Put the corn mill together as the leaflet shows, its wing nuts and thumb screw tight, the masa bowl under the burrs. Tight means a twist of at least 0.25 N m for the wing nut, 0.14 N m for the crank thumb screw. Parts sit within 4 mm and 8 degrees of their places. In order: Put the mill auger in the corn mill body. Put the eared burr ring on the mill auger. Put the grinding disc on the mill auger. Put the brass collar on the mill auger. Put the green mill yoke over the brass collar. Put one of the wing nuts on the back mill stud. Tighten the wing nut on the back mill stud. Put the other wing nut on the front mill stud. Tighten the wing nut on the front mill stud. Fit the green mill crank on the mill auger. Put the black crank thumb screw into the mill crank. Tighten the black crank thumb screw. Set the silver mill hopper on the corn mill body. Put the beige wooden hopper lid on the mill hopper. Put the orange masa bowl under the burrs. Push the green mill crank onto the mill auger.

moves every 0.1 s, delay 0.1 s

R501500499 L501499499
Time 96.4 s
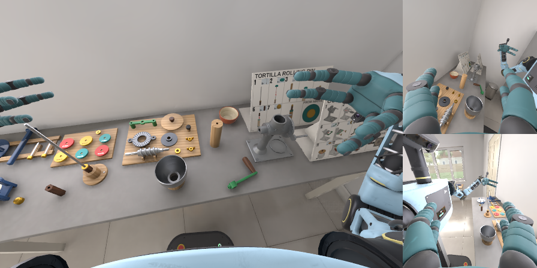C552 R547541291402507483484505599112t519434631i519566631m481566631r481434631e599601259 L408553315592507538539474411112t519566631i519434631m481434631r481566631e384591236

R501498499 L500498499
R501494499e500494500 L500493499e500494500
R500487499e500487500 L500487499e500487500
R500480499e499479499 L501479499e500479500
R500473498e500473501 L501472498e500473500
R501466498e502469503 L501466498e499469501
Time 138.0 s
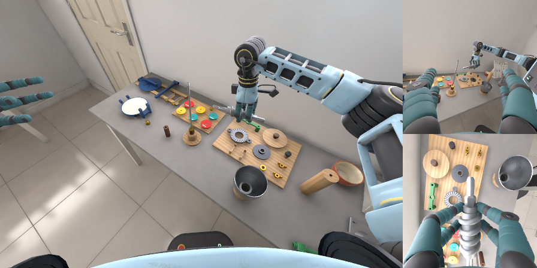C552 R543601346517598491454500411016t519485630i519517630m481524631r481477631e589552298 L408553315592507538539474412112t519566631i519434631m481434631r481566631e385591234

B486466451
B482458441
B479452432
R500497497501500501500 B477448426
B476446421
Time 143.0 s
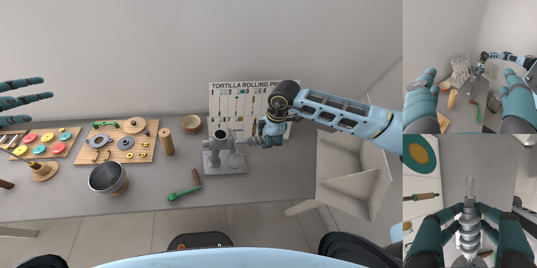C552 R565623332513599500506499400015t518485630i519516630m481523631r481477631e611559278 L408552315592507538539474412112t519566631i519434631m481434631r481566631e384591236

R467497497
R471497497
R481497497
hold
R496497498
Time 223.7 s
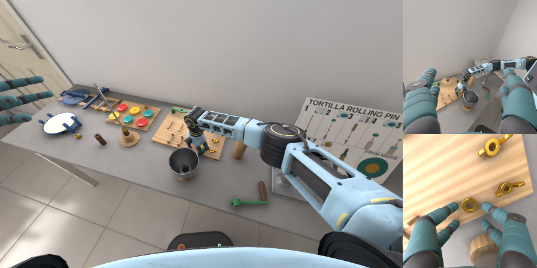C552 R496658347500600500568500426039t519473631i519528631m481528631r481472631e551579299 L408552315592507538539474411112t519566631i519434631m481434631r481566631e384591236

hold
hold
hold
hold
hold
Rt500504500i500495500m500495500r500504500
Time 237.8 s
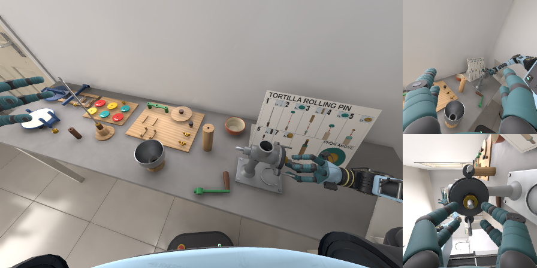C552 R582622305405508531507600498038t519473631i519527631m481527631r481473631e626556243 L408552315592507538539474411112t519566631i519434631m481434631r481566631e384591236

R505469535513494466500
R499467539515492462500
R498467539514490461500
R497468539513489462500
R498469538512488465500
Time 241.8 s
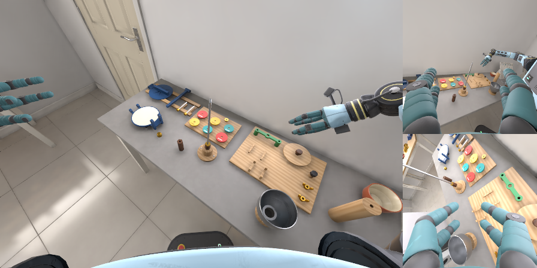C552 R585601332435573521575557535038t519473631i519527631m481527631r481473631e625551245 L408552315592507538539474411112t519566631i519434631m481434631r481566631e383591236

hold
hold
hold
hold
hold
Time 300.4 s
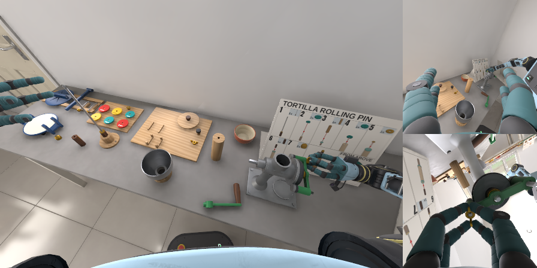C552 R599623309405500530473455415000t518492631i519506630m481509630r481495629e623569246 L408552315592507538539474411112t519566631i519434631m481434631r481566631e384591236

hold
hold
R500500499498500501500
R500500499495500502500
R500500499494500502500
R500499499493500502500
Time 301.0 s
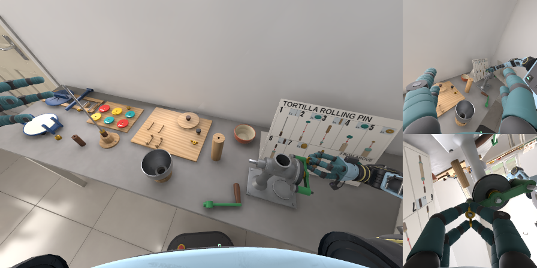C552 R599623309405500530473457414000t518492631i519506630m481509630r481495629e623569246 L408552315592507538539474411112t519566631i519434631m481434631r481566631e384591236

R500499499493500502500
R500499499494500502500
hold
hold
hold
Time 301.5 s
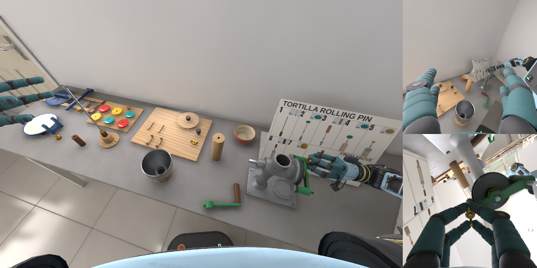C552 R599623309405500530474451417000t518492631i519505630m481510630r481496629e623569246 L408552315592507538539474411112t519566631i519434631m481434631r481566631e384591236

hold
Rt501514493i500482490m500481490r500514492
Rt500499500i500499500m500501500r500501500
Rt500498500i500502500m500502500r500498500
Rt500496500i500504500m500504500r500496500
Rt500491499i500512499m500509500r500490500
Rt501491499i500512500m500510500r500488501
Rt501494500i500509501m500506501r500491502
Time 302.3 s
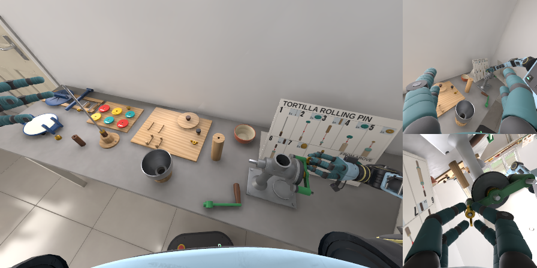C552 R599623309405500530474450418013t518484631i519513630m481517630r481489629e623569246 L408552315592507538539474411112t519566631i519434631m481434631r481566631e384591236

Rt501499500m500500501
R507498497i500501500r500498501
R520496495500500498500
R522483500500499494500r500499500
R511464512498498486500
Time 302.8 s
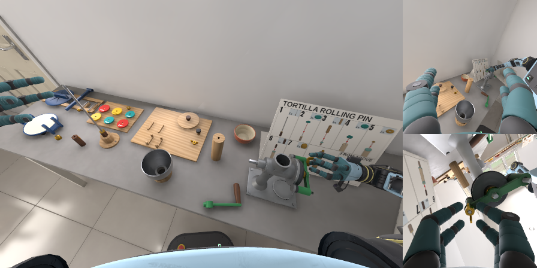C552 R602622308405501530474450418022t519481631i519519631m481519631r481482631e623569246 L408552315592507538539474411112t519566631i519434631m481434631r481566631e384591236

R489450525496497479500
R468447535496497473500
R451454539497497470500
R440465540500497469500
R432477538501496469500
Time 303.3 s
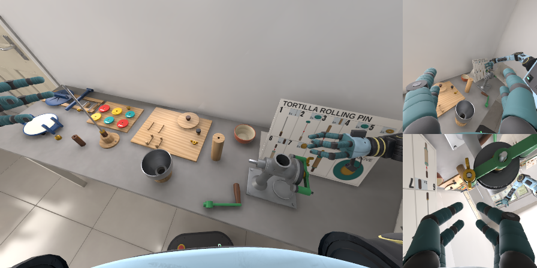C552 R594606319408531525463455419022t519481631i519519631m481519631r481481631e626549244 L408552315592507538539474411112t519566631i519434631m481434631r481566631e384591236

R427487534502496470500
R424494531502495471500
R423499528503495471500
R423502527503496471500
R422504526503496471500
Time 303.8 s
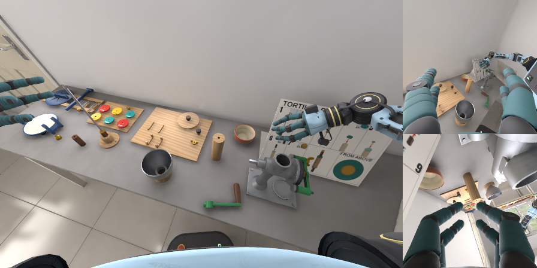C552 R566604331425565517456471415022t519481631i519519631m481519631r481481631e625554247 L408552315592507538539474411112t519566631i519434631m481434631r481566631e384591236

R421505523502496471500
R421506519501494471500
R428506514501494473500
R439505509500494477500
R456504505500496484500
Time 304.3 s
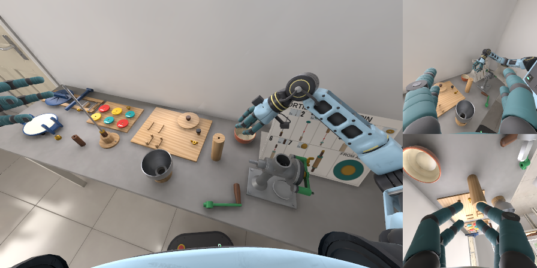C552 R538608340453588512455488411022t519481631i519519631m481519631r481481631e610578271 L408553315592507538539474412112t519566631i519434631m481434631r481566631e384591236

R475502501500498491500
R490501499501499496500
hold
hold
hold
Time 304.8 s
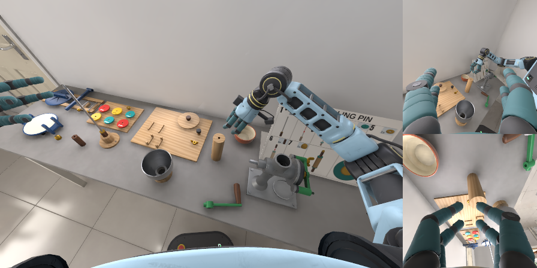C552 R529609341463592511457493410022t519481631i519519631m481519631r481481631e601579282 L408552315592507538539474411112t519566631i519434631m481434631r481566631e384591236

hold
R500499499
B502504500
B506515499
B511527497
B513532497
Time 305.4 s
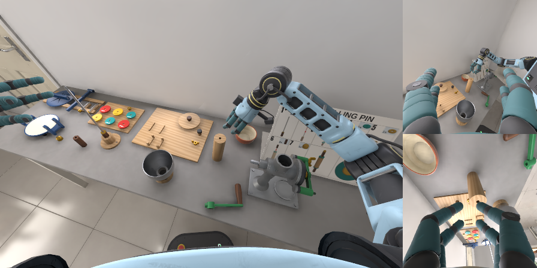C552 R529609341462592511457493410022t519481631i519519631m481519631r481481631e600579282 L407552315592508538539475411112t519566631i519434631m481434631r481566631e383591236

B510526498
hold
hold
R511499496
hold
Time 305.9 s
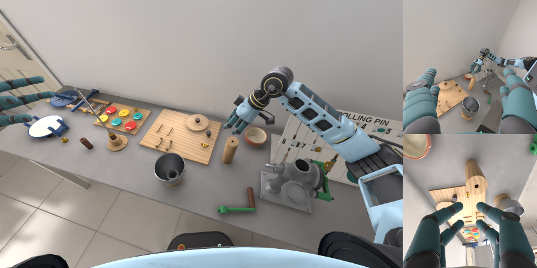C552 R530608341463592511456494410022t519481631i519519631m481519631r481481631e602579281 L409552315592507538539474411112t519566631i519434631m481434631r481566631e385591236

hold
hold
hold
hold
hold
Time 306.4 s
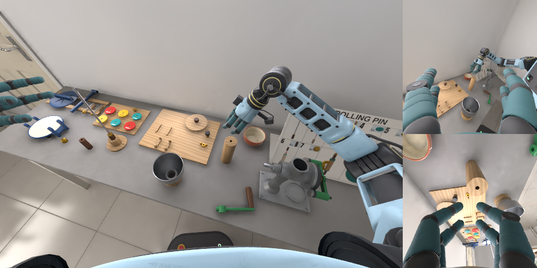C552 R530609341463592511457494410022t519481631i519519631m481519631r481481631e601579282 L408553315592507538539474411112t519566631i519434631m481434631r481566631e385591236

hold
hold
hold
hold
R489507503499499496500
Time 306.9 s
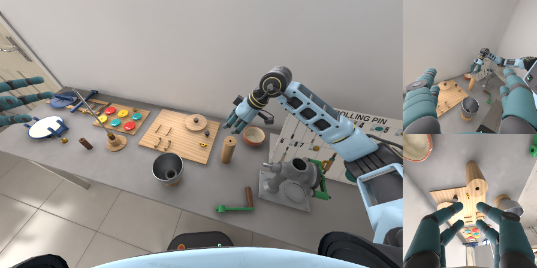C552 R529609341463592511457494410022t519481631i519519631m481519631r481481631e601579282 L408553315592507538539474411112t519566631i519434631m481434631r481566631e384591236

R477517509498499493500
R464529514497497488500
R456539518497497485500
R455547517497495483500
R458553516498495482500
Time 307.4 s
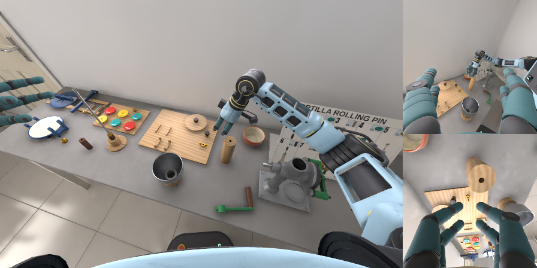C552 R519618346474596506459495409022t519481631i519519631m481519631r481481631e590581289 L408553315592507538539474412112t519566631i519434631m481434631r481566631e384591236

R464556513498494483500
R469555512498494484500
R475548510499495487500
R481539508499496489500
R488525504
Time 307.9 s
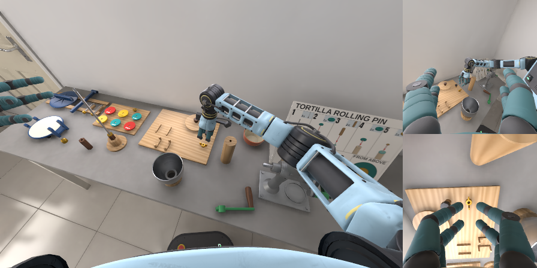C552 R506639352495600500465498406022t519481631i519519631m481519631r481481631e565581297 L408553315592507538539474412112t519566631i519434631m481434631r481566631e384591236

R494513501501499496500
hold
R501501499
hold
hold
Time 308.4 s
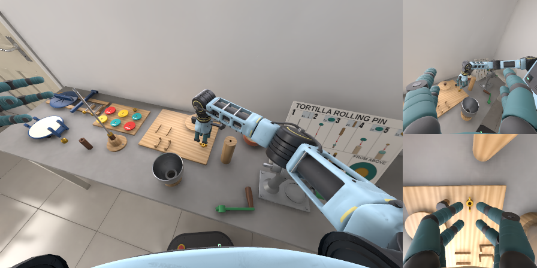C552 R504644353500600500466500406022t519481631i519519631m481519631r481481631e557581298 L408552315592507538539474411112t519566631i519434631m481434631r481566631e384591236

hold
hold
hold
R502499499
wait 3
R501511499
R501521499
R501528499
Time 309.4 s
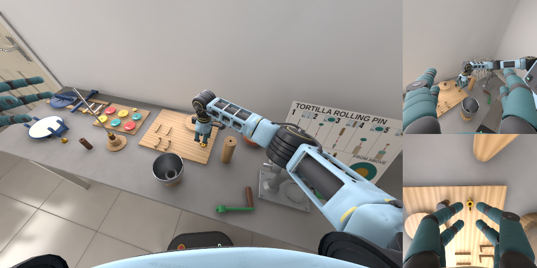C552 R504645353500600500466500406022t519481631i519519631m481519631r481481631e557581298 L408553315592507538539474411112t519566631i519434631m481434631r481566631e384591236

R501527499
R501524499
R501520499
R502513498
hold
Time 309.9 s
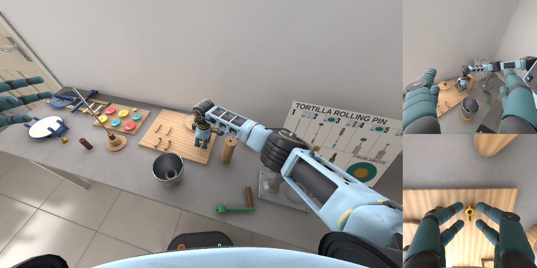C552 R504656353500600500466500406022t519481631i519519631m481519631r481481631e553584296 L408553315592507538539474411112t519566631i519434631m481434631r481566631e384591236

hold
R501500499
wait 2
Rt500504500i500496500m500494499r500505500
hold
Rt500504500i500496500m500494500
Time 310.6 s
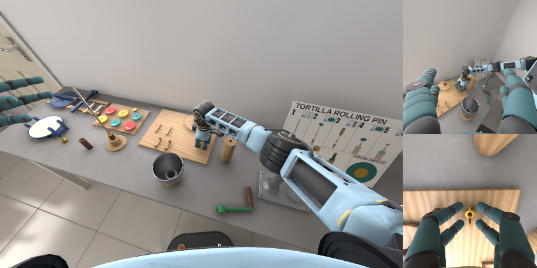C552 R504657353500600500466500406020t519482631i519518631m481518631r481482631e553585296 L408553315592507538539474411112t519566631i519434631m481434631r481566631e385591236

Rt500504500i500496500m500495500r500505500
Rt500504500i500496500m500496500r500505500
Rt500504500i500496500m500495500r500505500
Rt500504500i500496500m500495500r500505500
Rt500504500i500496500m500495500r500505500
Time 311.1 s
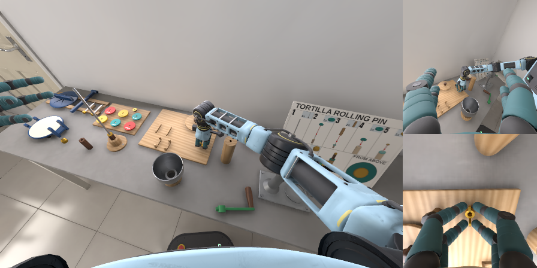C552 R504657353500600500466500406007t519489631i519512631m481510631r481489631e553585296 L408553315592507538539474411112t519566631i519434631m481434631r481566631e384591236

Rt500504500i500496500m500501500r500500499
Rt500502500i500496500m500501499r500500499
Rt500504498i500493497m500490496r500509496
Rt500509495i500485492m500481491r500518492
Rt500513492i500479487m500476487r500523488
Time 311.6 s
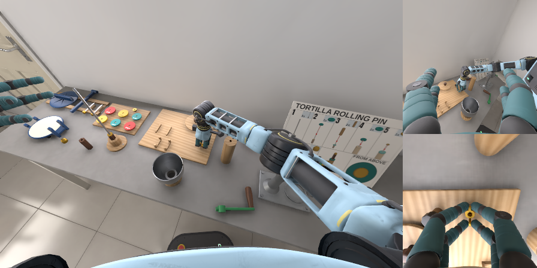C552 R504657353500600500466500406001t519492631i519509631m481509631r481491631e553585296 L408553315592507538539474411112t519566631i519434631m481434631r481566631e384591236

Rt500513493i500480488
R501493499i500481489m500478488
R501482499
R502470499500500501500
R504461498500502503500
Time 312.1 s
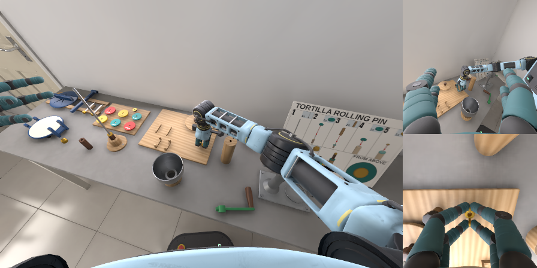C552 R504655353500600500466500406000t519493630i519508630m481507631r481492631e554584296 L408553315592507538539474411112t519566631i519434631m481434631r481566631e385591236

R508453495501505507500
R516444491502510512500
R526437485502514516500
R536433479502517519500e570502483
R543435474501518521500
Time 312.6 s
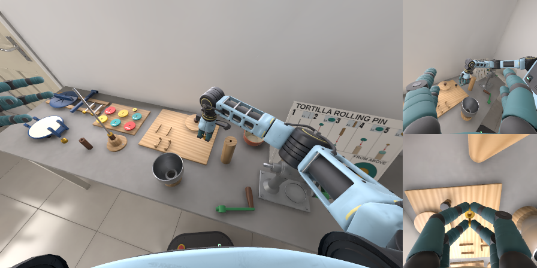C552 R507637351490599503459499409000t519493630i519508630m481507631r481492631e569582296 L408553315592507538539474411112t519566631i519434631m481434631r481566631e385591236

R549439469500518522500
R553445465498518523500
R557450462497518523500
R561457459496518523500
R564463456495517523500
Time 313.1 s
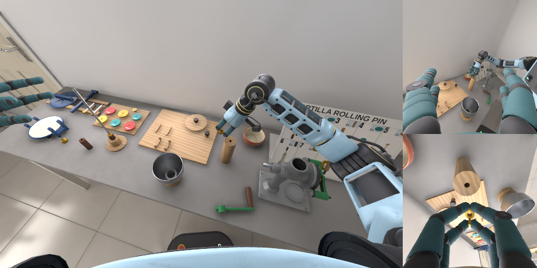C552 R524613339463592511439485422000t519493630i519508630m481507631r481492631e598583282 L408553315592507538539474411112t519566631i519434631m481434631r481566631e384591236

R562470456494516522500
R557476459494513520500
R549481462494510518500
R547484462494509517500e521370438
R552487461493511518500e501376442
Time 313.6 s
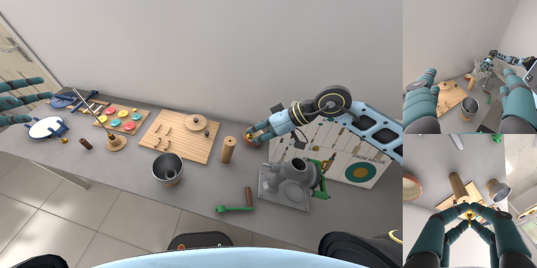C552 R546601323441579516432462437000t519493630i519508630m481507631r481492631e623563252 L408553315592507538539474411112t519566631i519434631m481434631r481566631e384591236

R563489460493514521500
R572492459493516523500
R574496456492516525500
R573502454492514527500
R571510454491512528500
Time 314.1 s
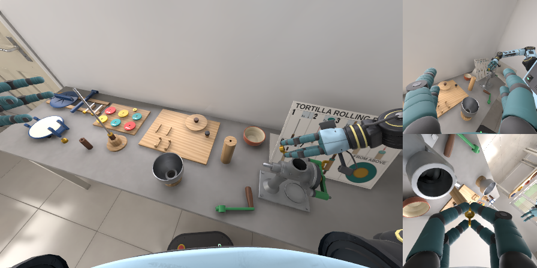C552 R569597306424562520437439452000t519493630i519508630m481507631r481492631e622527228 L408553315592507538539474411112t519566631i519434631m481434631r481566631e384591236

R568517454490510529500
R565526454489509530500
R562535455489508531500
R556544458489507530500
R547550463490505529500
